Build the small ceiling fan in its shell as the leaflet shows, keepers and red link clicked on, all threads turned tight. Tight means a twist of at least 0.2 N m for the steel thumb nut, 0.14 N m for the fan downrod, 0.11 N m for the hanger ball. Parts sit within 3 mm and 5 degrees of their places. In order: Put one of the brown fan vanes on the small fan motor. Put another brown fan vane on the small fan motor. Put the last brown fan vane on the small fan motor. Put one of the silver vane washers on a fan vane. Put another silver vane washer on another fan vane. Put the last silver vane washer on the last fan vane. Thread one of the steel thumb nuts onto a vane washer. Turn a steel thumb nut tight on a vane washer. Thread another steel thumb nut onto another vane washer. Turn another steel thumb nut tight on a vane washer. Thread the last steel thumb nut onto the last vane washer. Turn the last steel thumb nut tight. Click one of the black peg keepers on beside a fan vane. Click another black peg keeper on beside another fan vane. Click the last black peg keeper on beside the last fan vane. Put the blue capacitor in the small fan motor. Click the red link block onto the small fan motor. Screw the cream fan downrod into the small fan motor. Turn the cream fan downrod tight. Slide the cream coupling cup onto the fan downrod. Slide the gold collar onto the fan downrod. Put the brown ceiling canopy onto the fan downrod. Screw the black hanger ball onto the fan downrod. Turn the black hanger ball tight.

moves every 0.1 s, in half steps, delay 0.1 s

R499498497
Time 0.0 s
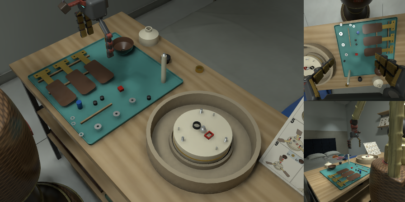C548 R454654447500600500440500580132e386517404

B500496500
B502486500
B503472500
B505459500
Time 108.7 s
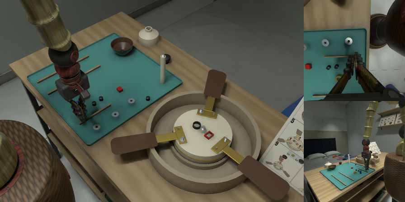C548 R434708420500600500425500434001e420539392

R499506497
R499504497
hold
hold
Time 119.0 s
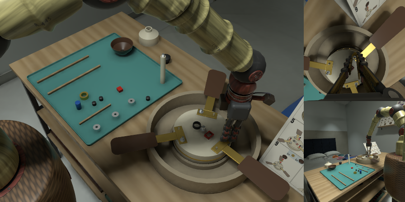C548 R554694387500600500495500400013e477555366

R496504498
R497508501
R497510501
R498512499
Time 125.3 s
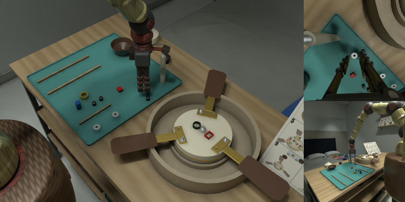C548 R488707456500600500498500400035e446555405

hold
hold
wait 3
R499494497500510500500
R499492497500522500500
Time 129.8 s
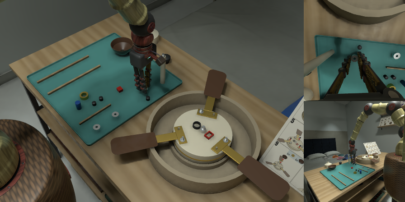C548 R489707456500600500436500423023e447556406

R562428433500482500500
R577456414499476502500
R588476405499474502500
R590480404498472499500
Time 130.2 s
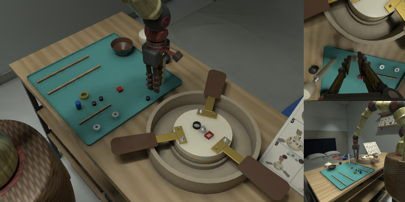C548 R502695442499600501448500415023e450547395

R590480404499472497500
R588478403499472497500
R588478403499472497500
R589480402499472497500
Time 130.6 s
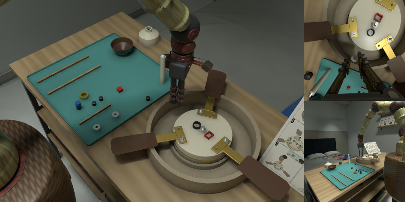C548 R521691422499600501466500406023e458546384

R588482403498472499500
R588482403498472499500
R588482405499472497500
R586482409499474497500
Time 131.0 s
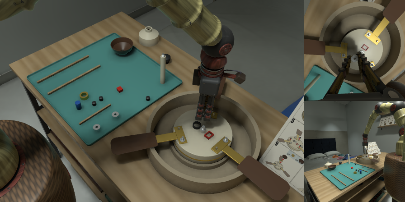C548 R539688403499600501485500401023e466547374

R572494420498478499500
R556510437498482499500
R531522465
R509524489499496497500
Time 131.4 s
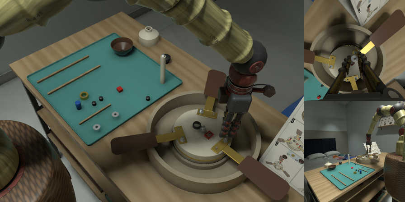C548 R554688387499600500500500400023e474552365

R497516501
hold
hold
hold
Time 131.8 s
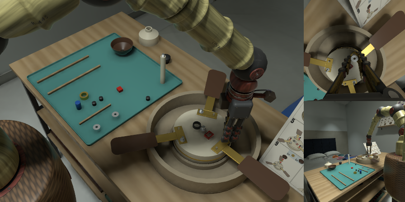C548 R554692387500600500501500400023e476554365

hold
hold
R497496503
R494494504
hold
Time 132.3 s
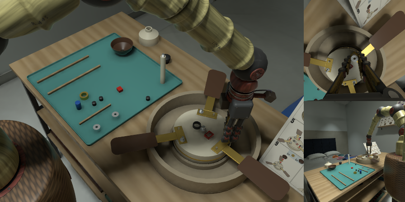C548 R554692387500600500501500400023e476554365

hold
hold
hold
hold
hold
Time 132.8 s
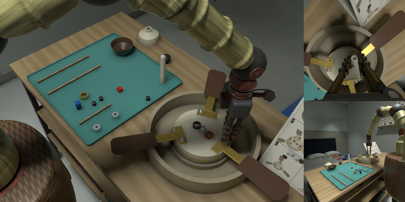C548 R554691387500600500501500400023e476554365

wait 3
R497500501
R497502501
R497504501
R497504501
R497508501
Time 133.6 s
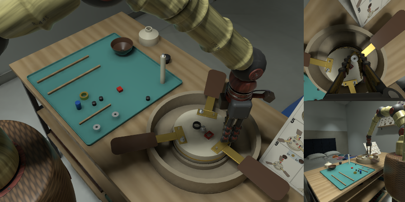C548 R554693387500600500501500400023e476554365

R498508499
R498508499
R498506499
hold
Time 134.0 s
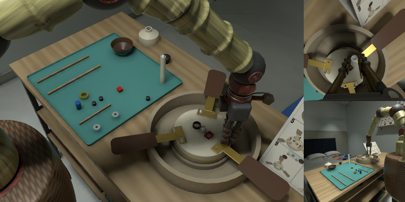C548 R554695387500600500501500400023e477556366

hold
hold
hold
R497498501500550500500
R497498501500598500500
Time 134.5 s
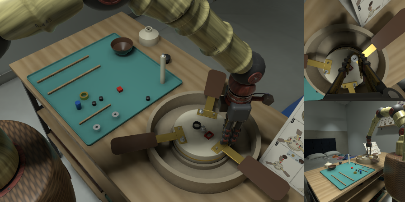C548 R554695387500600500498500400023e477556366

R498498499500622500500
R496498498500624500500
R496498498500624500500
R496498498500624500500
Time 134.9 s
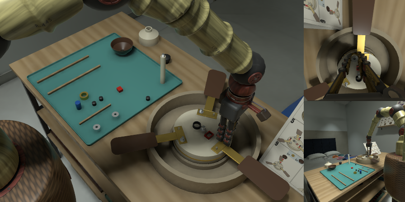C548 R554695387500600500423500436023e477556366

R496498498500624500500
R496498500500624500500
R496498500500624500500
R496498500502624501500
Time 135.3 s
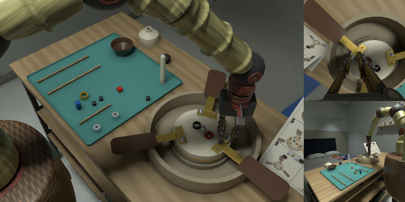C548 R554695387500600500402500519023e477556366

R496498500502624501500
R496498500500624500500
R496498500500624500500
R496498500502624501500
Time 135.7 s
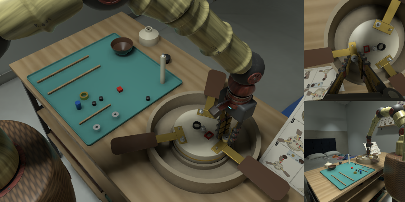C548 R554695387500600500452500588023e477556366

R496498500502624501500
R495498502500626500500
R495498502500626500500
R495498502502624501500
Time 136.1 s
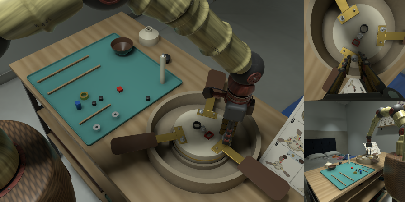C548 R554695387500600500539500592023e477556366

R495498502502624501500
R497498503502624501500
R497498503500624500500
R497498501500624500500
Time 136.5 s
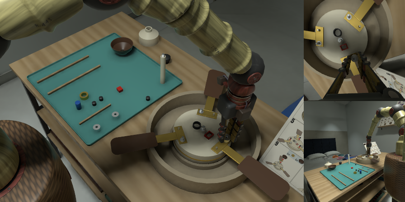C548 R554696387500600500596500529023e477556366

R497498501502624501500
R497498501503624499500
R497498501500624500500
R497498501500616500500
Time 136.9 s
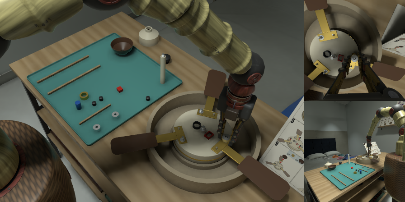C548 R554696387500600500583500444023e477556366

R497498501500576500500
hold
hold
hold
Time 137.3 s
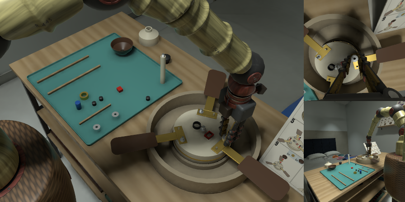C548 R554696387500600500551500414023e477556366

R497498501500500500510
R497498501500500500509
hold
hold
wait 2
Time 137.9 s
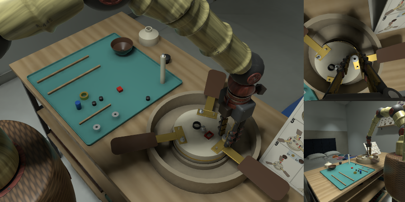C548 R554696387500600500550500414032e477556366

R496494498500474500500
R496494498500426500500
R496494498500390500500
R497494501501378498500
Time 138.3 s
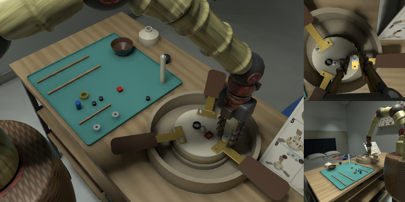C548 R553696387500600500576500435032e477556366

R496496500501376498500
R496496498500376500500
R498496499498376499500
R500496500498376499500
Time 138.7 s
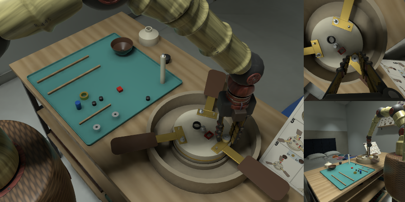C548 R553695387500600500598500517032e477556366

R497498501500376500500
R496496498500376500500
R496496498500376500500
R498496499500376500500
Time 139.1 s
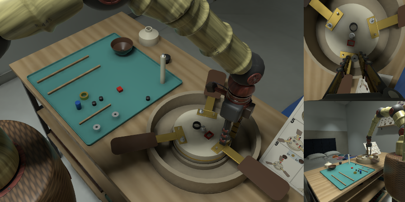C548 R553696387500600500549500587032e477556366

R499496502500376500500
R499496502500376500500
R497496501499376497500
R498496499499376497500
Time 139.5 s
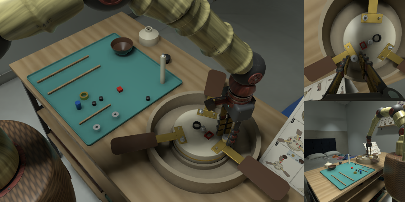C548 R554696387499600500463500593032e477556366

R496496498500376500500
R497496501500376500500
R497498501500376500500
R497496501498376499500
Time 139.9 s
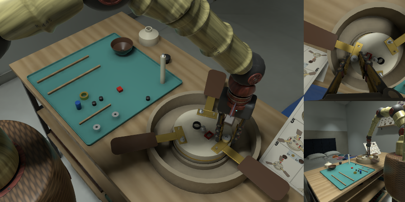C548 R554696387500600500405500530032e477556366

R497496501498376499500
R497496501501376498500
R497496501500376500500
R496496500500376500500
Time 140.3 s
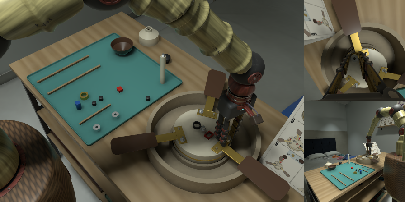C548 R554696387500600500416500445032e477556366

R497496501500376500500
R496496500500376500500
R497496501501402498500
R497496501501450498500
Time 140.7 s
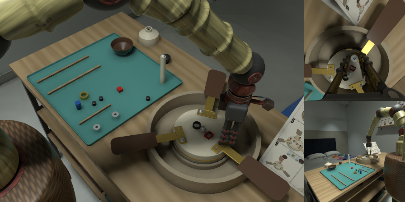C548 R554696387500600500489500401032e477556366

hold
hold
R497496501500500500468
hold
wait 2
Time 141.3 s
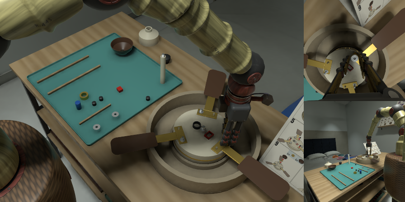C548 R554696387500600500501500400032e477556366

R496496498
hold
hold
hold
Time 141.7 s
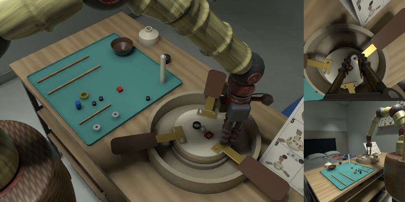C548 R554696387500600500501500400024e477556366

R497496501500508500500
R497496501500550500500
R497496501500594500500
R498496499500618500500
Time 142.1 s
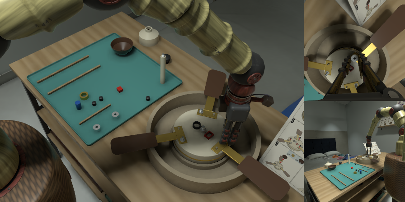C548 R554696387500600500487500401023e477556366

R498496499500624500500
R498496499500624500500
R496496498500624500500
R496496498502624501500
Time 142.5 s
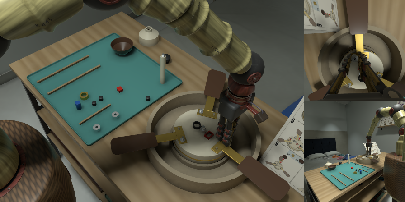C548 R554696387500600500417500445023e477556366

R496496498502624501500
R496496498502624501500
R496496500500624500500
R496496500499624502500
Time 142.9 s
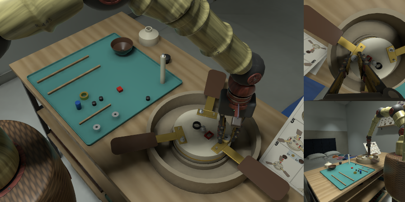C548 R554696387500600500404500530023e477556366

R496496500501624503500
R496496500502624501500
R496496500500624500500
R496496500500624500500
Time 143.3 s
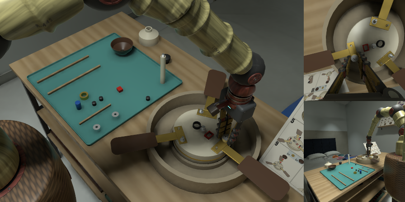C548 R554696387500600500462500593023e477556366

R496496500502624501500
R496496500502624501500
R496496500500624500500
R496496500500626500500
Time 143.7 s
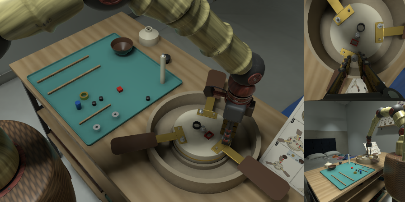C548 R554696387500600500548500588023e477556366

R495496502500626500500
R497496503500624500500
R497496501500624500500
R497496501501624498500
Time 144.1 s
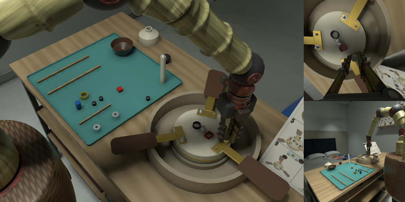C548 R553696387500600500598500518023e477556366

R497496501501624498500
R497496501500624500500
R497496501500616500500
R497496501500574500500
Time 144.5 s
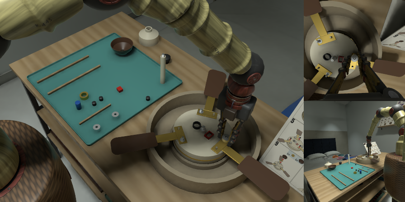C548 R553696387500600500576500435023e477556366

R497496501500530500500
hold
hold
R497496501500500500510
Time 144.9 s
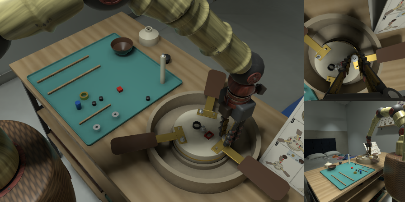C548 R554696387500600500550500414023e477556366

R497496501501500498509
hold
hold
hold
hold
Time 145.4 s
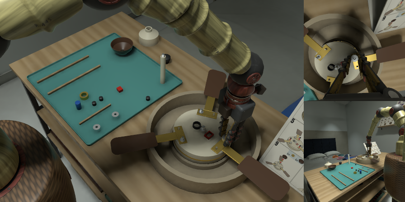C548 R554696387500600500550500414025e477556366

R496496498500492500500
R496496498500450500500
R496496498500406500500
R498496499500382500500
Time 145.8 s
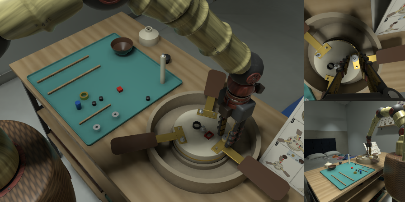C548 R553696387500600500562500421032e477556366

R498496499500376500500
R497496501500376500500
R496496500498376499500
R496496498498376499500
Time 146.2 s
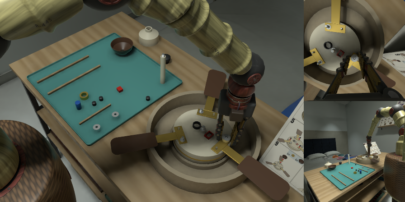C548 R554696387500600500600500495032e477556366

R496496498500376500500
R498498499500376500500
R498498499500376500500
R497496501500376500500
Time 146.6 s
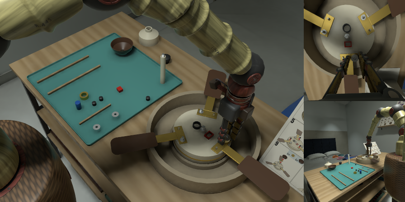C548 R553696387500600500567500574032e477556366

R497496501500376500500
R497496501500376500500
R498496499500376500500
R500496500501376498500
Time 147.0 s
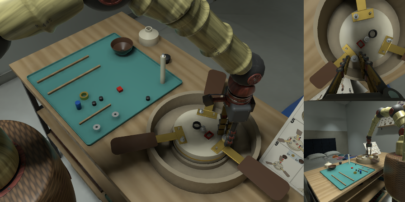C548 R553696387499600500484500599032e477556366

R498496499501376498500
R497496501499376497500
R497496501498376499500
R497496503498376499500
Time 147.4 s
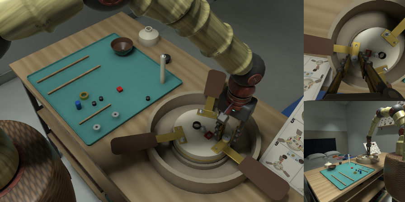C548 R554696387500600500414500550032e477556366

R497496501500376500500
R497496501500376500500
R498496499500376500500
R497496501501376498500
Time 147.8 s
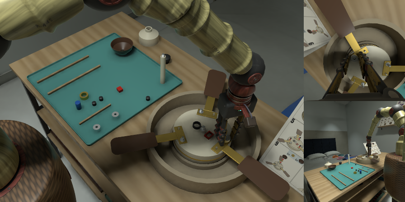C548 R554696387500600500406500465032e477556366

R496496500501376498500
R496496500498376499500
R496496500498384499500
R497496501500426500500
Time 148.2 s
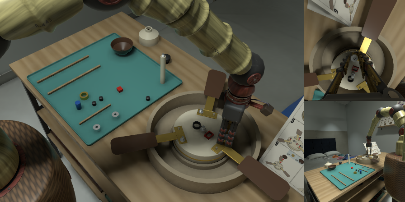C548 R554696387500600500468500405032e477556366

hold
R498496499500496500500
hold
R497496501500500500468
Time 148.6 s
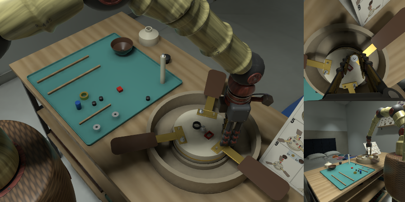C548 R554696387500600500501500400032e477556366

hold
hold
hold
hold
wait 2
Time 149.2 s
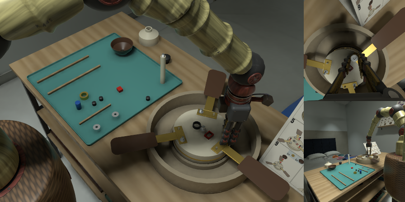C548 R554696387500600500501500400024e477556366

hold
R497496501501508498500
R497496501501548498500
R497496501500594500500
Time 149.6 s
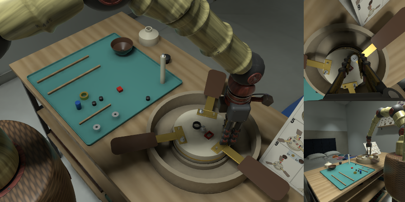C548 R554696387500600500499500400023e477556366

R497496501500618500500
R498496499500624500500
R498496499500624500500
R498496499500624500500
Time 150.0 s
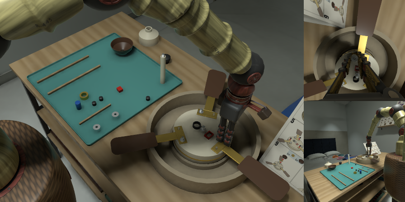C548 R554696387500600500431500428023e477556366

R498496499500624500500
R498496499502624501500
R496496498500624500500
R496496498500624500500
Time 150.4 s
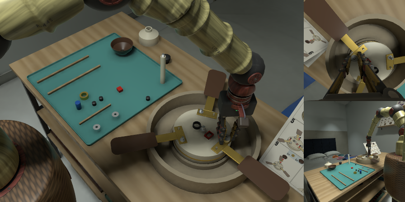C548 R554696387500600500400500508023e477557366

R496496498500624500500
R496496498500624500500
R496496498500624500500
R496496498500624500500
